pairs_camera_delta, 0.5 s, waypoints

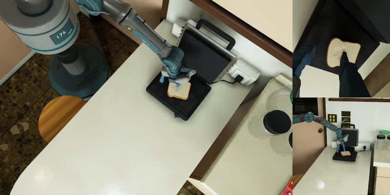R 157 -71 1130, 20 37 91, 91 27 -31, 70. Camera 1163, 2 -28 -96

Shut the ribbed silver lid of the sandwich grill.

position x=-36 y=-94 z=-124 rotation rx=-15.6 ry=+3.5 rz=-31.2
